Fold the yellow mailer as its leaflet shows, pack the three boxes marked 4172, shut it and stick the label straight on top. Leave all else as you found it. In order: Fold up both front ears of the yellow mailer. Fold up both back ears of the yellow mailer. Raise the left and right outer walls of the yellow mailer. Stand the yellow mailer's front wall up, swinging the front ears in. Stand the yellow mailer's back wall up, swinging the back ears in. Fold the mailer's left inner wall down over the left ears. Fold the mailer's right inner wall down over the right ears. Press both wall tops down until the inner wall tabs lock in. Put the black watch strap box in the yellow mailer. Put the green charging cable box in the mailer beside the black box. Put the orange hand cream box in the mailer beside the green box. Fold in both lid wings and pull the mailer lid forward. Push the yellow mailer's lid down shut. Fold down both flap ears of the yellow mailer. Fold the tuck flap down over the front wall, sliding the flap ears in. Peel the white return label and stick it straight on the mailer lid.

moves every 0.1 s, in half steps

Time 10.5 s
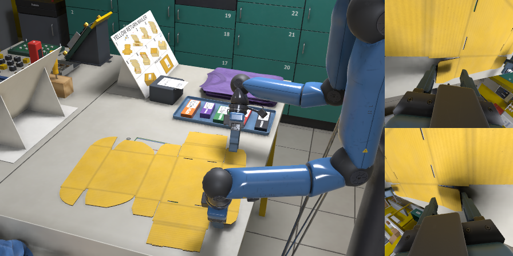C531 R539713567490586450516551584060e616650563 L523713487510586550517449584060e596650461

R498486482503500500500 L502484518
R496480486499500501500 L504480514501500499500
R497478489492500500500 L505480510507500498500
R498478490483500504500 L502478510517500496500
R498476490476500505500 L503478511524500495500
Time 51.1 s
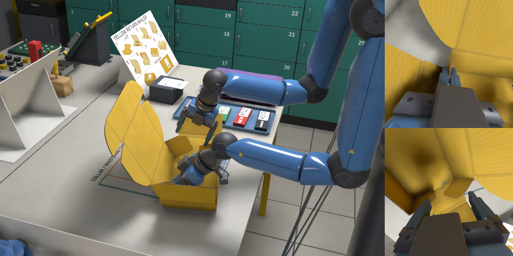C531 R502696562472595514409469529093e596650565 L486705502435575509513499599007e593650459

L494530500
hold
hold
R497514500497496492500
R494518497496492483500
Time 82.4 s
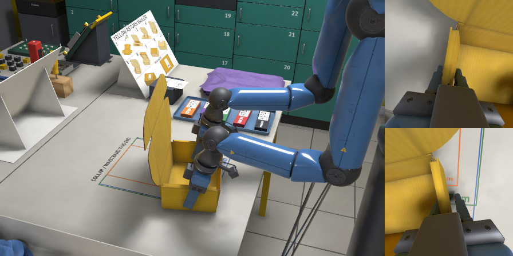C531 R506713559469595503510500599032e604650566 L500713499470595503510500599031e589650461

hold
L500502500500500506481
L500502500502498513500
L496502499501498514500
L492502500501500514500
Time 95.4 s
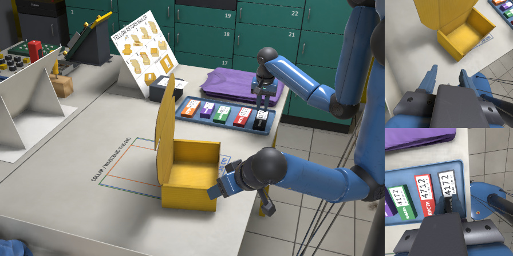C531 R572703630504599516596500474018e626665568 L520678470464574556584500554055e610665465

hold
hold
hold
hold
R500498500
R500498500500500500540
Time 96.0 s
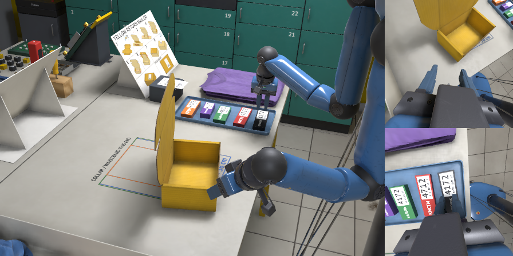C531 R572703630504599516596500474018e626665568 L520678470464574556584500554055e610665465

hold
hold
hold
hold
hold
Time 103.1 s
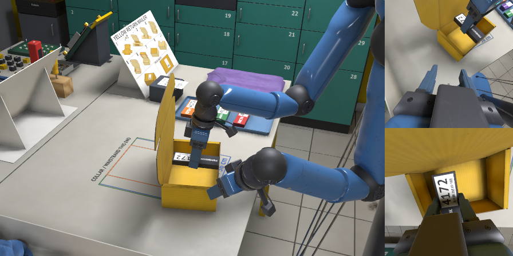C531 R504692519485599502512500599047e584654552 L520678470464574556584500554055e610665465

R495500446500492500497
R497500476500496500497
R500500494500498500497
R500500500499498501497
R500498500499500501497
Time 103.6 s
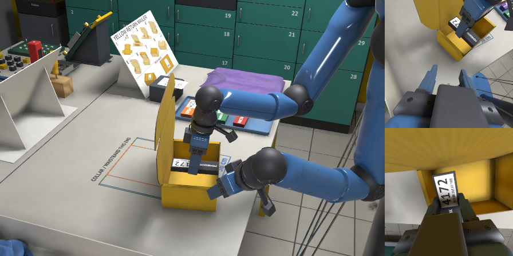C531 R503693514484599501509500600047e583652548 L520678470464574556584500554055e610665465

R499502501500500500497
R493520499500500497500
R490542496500502497500
R493562496500502497500
R496576499
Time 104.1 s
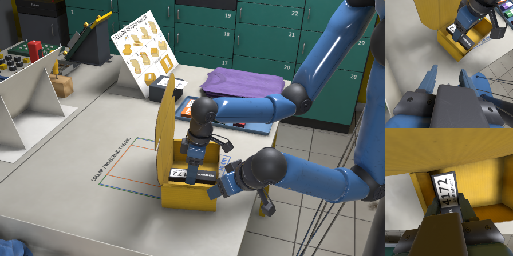C531 R502704514487599502510500600047e581651548 L520678470464574556584500554055e610665465

R500574500
R501562501
R503546500
R500530500
R500514500
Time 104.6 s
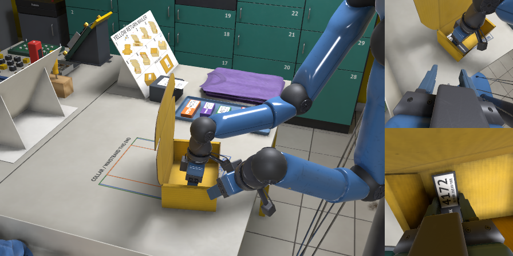C531 R502717514486599501510500600047e581651548 L520678470464574556584500554055e610665465

R500502500500500500497
R501500501500500500497
R500500500500500500497
R500498500500500500497
R500498500500500500497
R503500500500500500497
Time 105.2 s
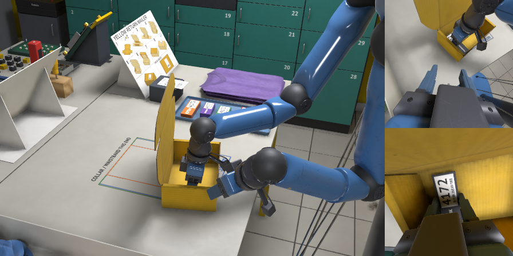C531 R502717514486599501510500600047e581651548 L520678470464574556584500554055e610665465

R503500500500500500497
R500498500
R500498500500500500497
R500498500500500500497
R500500500500500500508
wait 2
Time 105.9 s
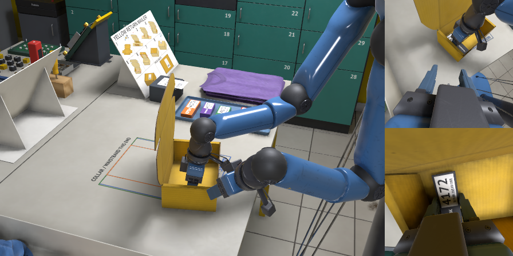C531 R502717514486599501510500600054e581651548 L520678470464574556584500554055e610665465

hold
R500496500
R503476500
R503452500
R506426500
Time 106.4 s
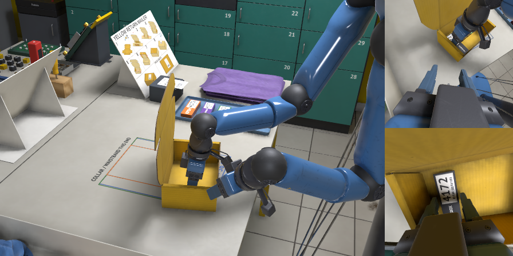C531 R502712514486599501510500600055e582651548 L520678470464574556584500554055e610665465

R507408501
R509416511
R510432528
R511454556500504500500
R514470580500510500500
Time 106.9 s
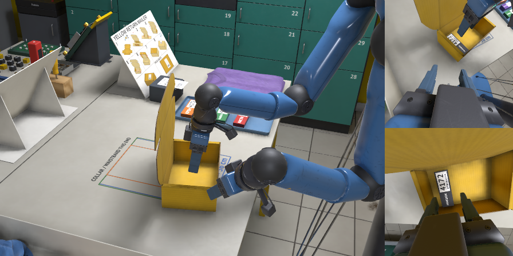C531 R504692520486599501511500599055e584653551 L520678470464574556584500554055e610665465

R515486603499516501500
R513496614497522503500
R513500620497524500500
R511500621497524500500
R510500620499524501500
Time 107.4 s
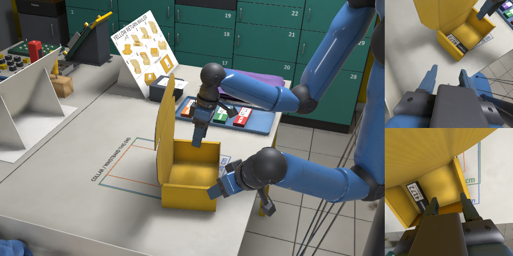C531 R508690551485599501530504595055e591658563 L520678470464574556584500554055e610665465

R511500618499524501500
R511500618499524501500
R513500620499524501500
R518500619497530503500
R524500616497538503500
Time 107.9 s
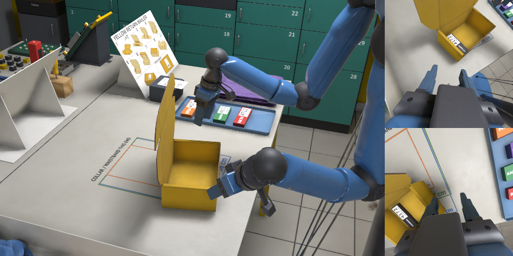C531 R512690584483599502552507585055e596660573 L520678470464574556584500554055e610665465

R532500610496550502500
R539500600496558502500
R541500591496562502500
R541498586494564503500
R539498582494564503500
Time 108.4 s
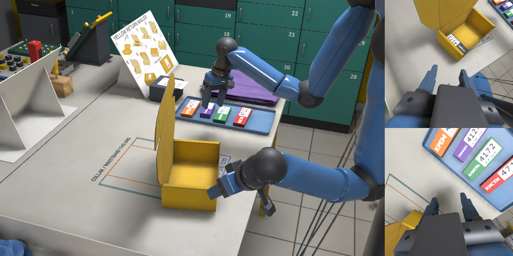C531 R522690611483598506588512546055e601661579 L520678470464574556584500554055e610665465

R536500579494564503500
R536502579494564500500
R538508577496564499500
R536528573502556491500
R532546566508546480500
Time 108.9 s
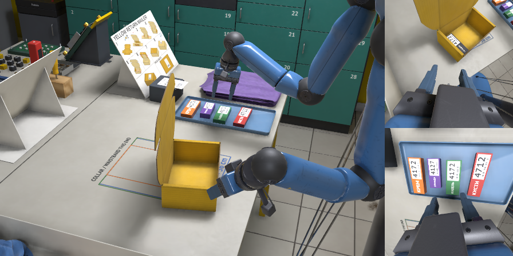C531 R532693632489599511599512488055e602661584 L520678470464574556584500554055e610665465

R522548550509534478500
R514538532508520483500
R506520514505508488500
R503506503
hold
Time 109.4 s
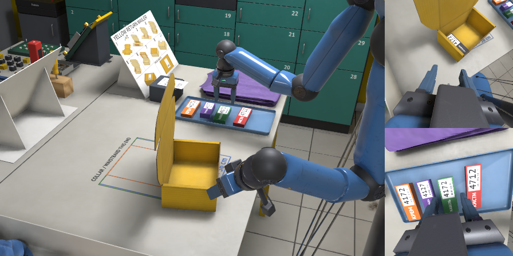C531 R536702640506598516596499471055e598659587 L520678470464574556584500554055e610665465

hold
R494518497499500501504
R490536493
R491540495499500501500
R493538496497498503500
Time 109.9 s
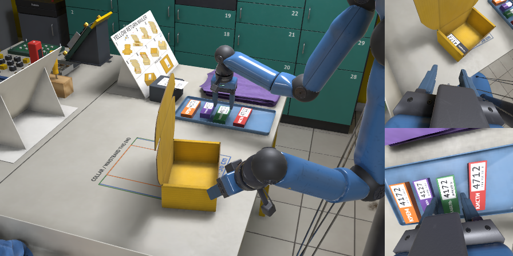C531 R534708639505599516596500471055e598659587 L520678470464574556584500554055e610665465

R497536497
R501534499499500501500
R500530500
R500526500497500500500
R500514500
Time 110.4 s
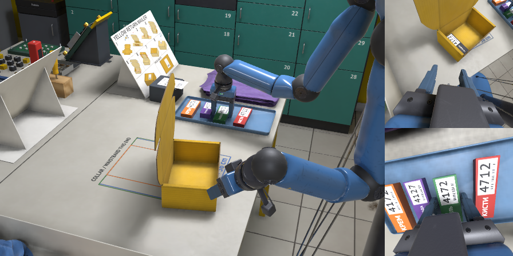C531 R534717639504599514596500472059e599659587 L520678470464574556584500554055e610665465

hold
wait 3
R500500500500500500497
R500500500500500500497
hold
hold
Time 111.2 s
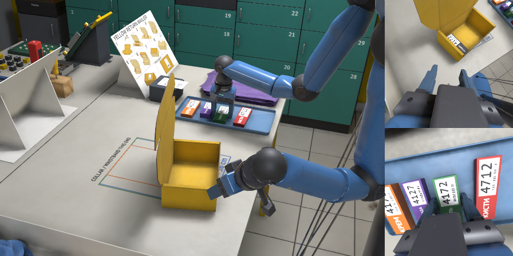C531 R534717639504599513596500472056e599659587 L520678470464574556584500554055e610665465

hold
R500500500500500500497
hold
R500500500500500500497
hold
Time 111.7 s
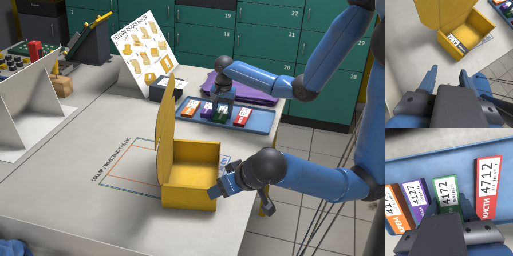C531 R534717639504599513596500472049e599659587 L520678470464574556584500554055e610665465

R500498500500500500497
hold
R500500500500500500497
R500486500501500501497
R500462500503500500497
R498432493500496503497
R492404482498490511497
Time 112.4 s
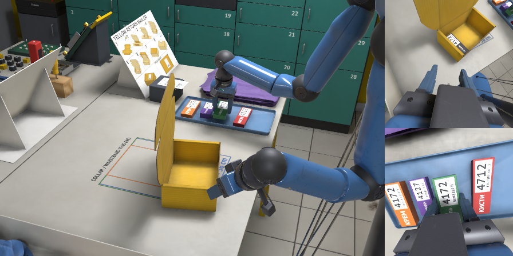C531 R534709638502599514596502473049e599660586 L520678470464574556584500554055e610665465

R484400464498478517497
R475414445495464520497
R470440429497450516497
R464472421500438506497
R461492418503434500497
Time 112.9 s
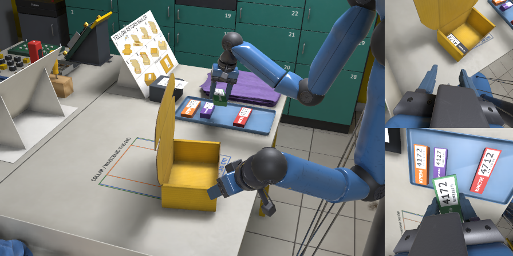C531 R527690623485598509598514511049e601661582 L521678470464574556584500554055e610665465

R461500418506434497497
R461500416507432498497
R459498411507432498497
R459498406507434498497
R458500400507436498497
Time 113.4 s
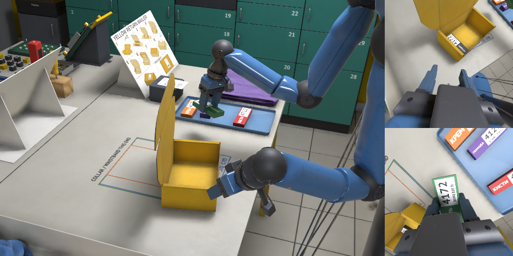C531 R515690599483598505573509568049e598661576 L520678470464574556584500554055e610665465

R461502391506444497497
R470502384504456498497
R479502378504464498497
R486502376503468500497
R486504376503472500497
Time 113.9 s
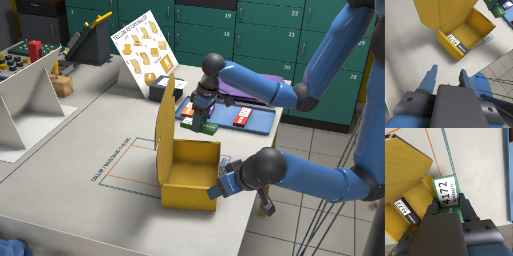C531 R508691567483598503538504592049e593659568 L520678470464574556584500554055e610665465

R487504377503472497497
R486504379503472497497
R486504382501474499497
R489502399501478499497
R492502428500484500497
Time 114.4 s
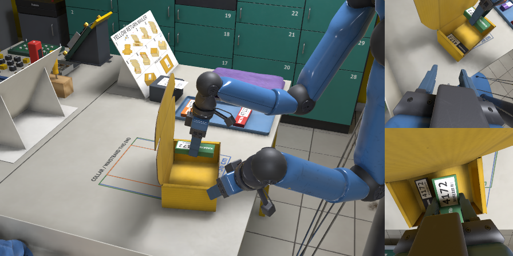C531 R504692535484599502514500599049e587656557 L520678470464574556584500554055e610665465

R497500459500490500497
R499498486500496500497
R501498499500500500497
R501500501499500501497
R500500500499500501497
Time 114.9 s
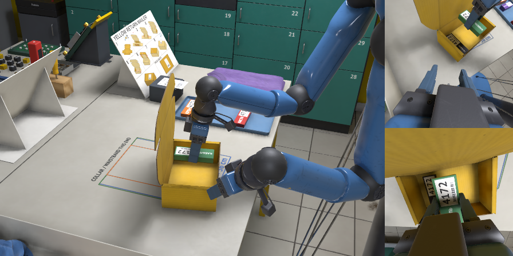C531 R504692529484599502509500600049e586655555 L520678470464574556584500554055e610665465

R500500500500500500497
R500512500501500499497
R500534500500500497497
R500556503500500497497
R500572503499500499497
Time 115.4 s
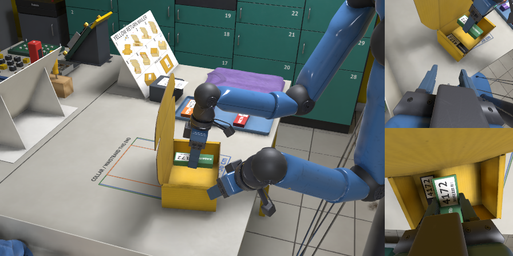C531 R503700529486599502509500600049e586655555 L520678470464574556584500554055e610665465

R500576500500500500497
R500566500500500500497
R500550500500500500497
R500536500499500501497
R501522499
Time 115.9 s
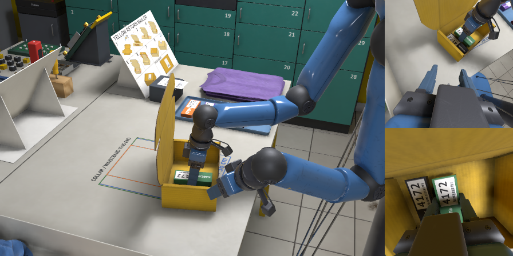C531 R503716529486599501509500600049e587656556 L520678470464574556584500554055e610665465

R503508500500500500497
hold
hold
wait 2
R500498500500500500510
R500500500500500500508
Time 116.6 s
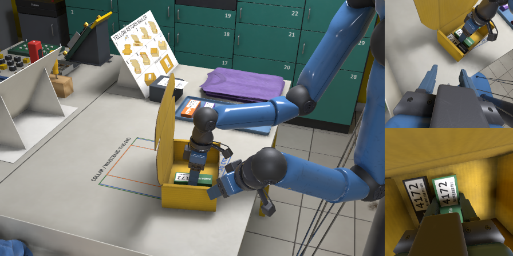C531 R503717529486599501509500600049e587656556 L520678470464574556584500554055e610665465

hold
hold
R500494500
R500474500
R500448500
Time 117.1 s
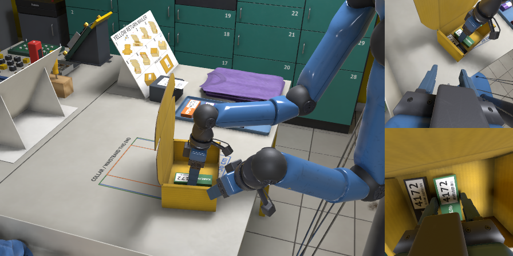C531 R503713529486599501509500600057e587656556 L520678470464574556584500554055e610665465

R500420500
R502404504
R505414518
R509434538500502500500
R512456570500510500500
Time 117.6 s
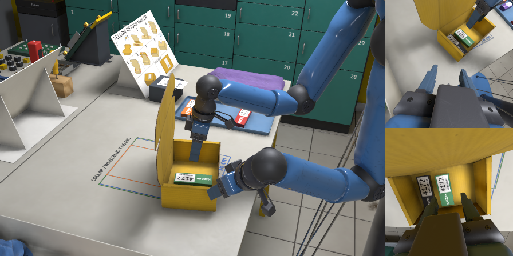C531 R505692535485599501511500599057e587656557 L520678470464574556584500554055e610665465

R515476597497518500500
R516492617496526502500
R512496627497532503500
R513500628497534503500
R512500627496534502500
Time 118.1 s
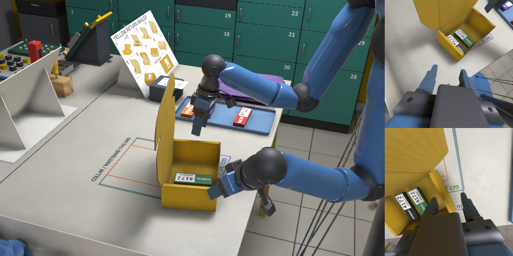C531 R509690568483599502537505593057e593659568 L520678470464574556584500554055e610665465

R509500627496536502500
R508500628497542503500
R500500627497552503500
R490500624494560503500
R486500617493564502500
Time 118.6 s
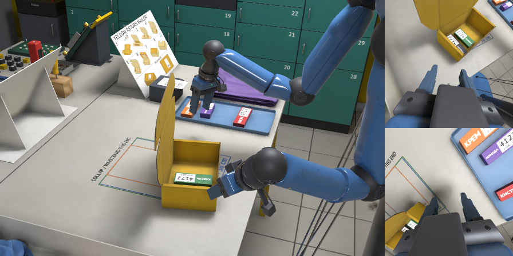C531 R509690603483598504575510565057e592659578 L520678470464574556584500554055e610665465

R486498611493566502500
R485498605494568503500
R485498600493570505500
R486500598493570505500
R488504597494566500500
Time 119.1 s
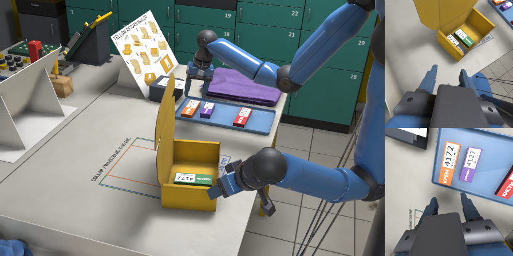C531 R505691631484598508599515505057e584653590 L520678470464574556584500554055e610665465

R487524591501560490500
R487546583508552483500
R490550561510536480500
R493540540509520481500
R497522519506510487500
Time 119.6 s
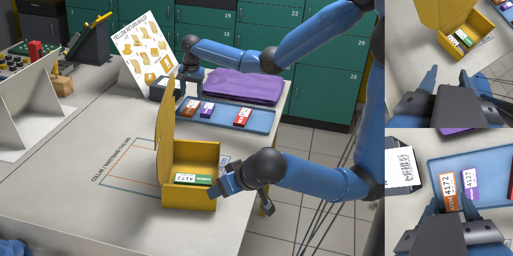C531 R502701649504599516595501470057e571641600 L520678471464574556584500554055e610665465

hold
hold
hold
hold
hold
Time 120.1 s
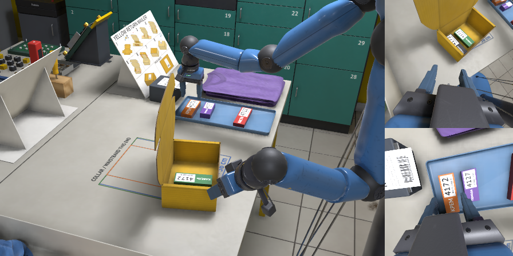C531 R502701648505598517595500470057e569639600 L520678470464574556584500554055e610665465

R501520499499500501500
R501536499496498502500
R501540499
R499536499499500501500
R500536497499500501500
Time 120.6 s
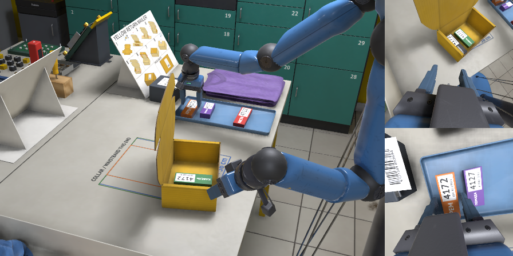C531 R502711648504599515595500470057e569638601 L520678470464574556584500554055e610665465

R501534499
R500532500497500500500
R500526500
R500514500
R501504501
